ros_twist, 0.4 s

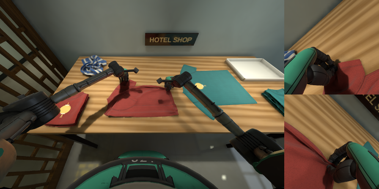R 542 -172 815, 1 0 -100, 100 1 1, 0, tips 17 44 121, 21 60 125, 4 59 125, -12 54 122, -28 56 109. L 619 120 817, 1 0 -100, -100 -1 -1, 0, tips 16 -54 118, 24 -56 125, 4 -51 123, -12 -51 122, -28 -53 109. Base. Head 0 48. Camera 117 0 1322, 60 0 -80, 0 -100 0

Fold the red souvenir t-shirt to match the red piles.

right_twist: {linear: {x: -0.002, y: 0.001, z: 0.026}, angular: {x: 0.00, y: -0.06, z: 0.00}}
right_gripper: {position: 0.000}
right_thumb: {thumb_x: 0.000, thumb_y: 0.000, thumb_z: 0.000}
right_index: {index_x: 0.000, index_y: 0.000, index_z: 0.000}
right_middle: {middle_x: 0.000, middle_y: 0.000, middle_z: 0.000}
right_ring: {ring_x: 0.000, ring_y: 0.000, ring_z: 0.000}
right_little: {little_x: 0.000, little_y: -0.002, little_z: 0.000}
left_twist: {linear: {x: -0.011, y: 0.000, z: 0.058}, angular: {x: -0.01, y: -0.07, z: -0.02}}
left_gripper: {position: 0.000}
left_thumb: {thumb_x: 0.000, thumb_y: 0.000, thumb_z: 0.000}
left_index: {index_x: -0.002, index_y: 0.003, index_z: -0.002}
left_middle: {middle_x: 0.000, middle_y: 0.000, middle_z: 0.000}
left_ring: {ring_x: 0.000, ring_y: 0.003, ring_z: 0.000}
left_little: {little_x: 0.000, little_y: 0.003, little_z: 0.000}
cmd_vel: {linear: {x: 0.000, y: 0.000}, angular: {z: 0.000}}
head: {pan: 0.00, tilt: 0.00}
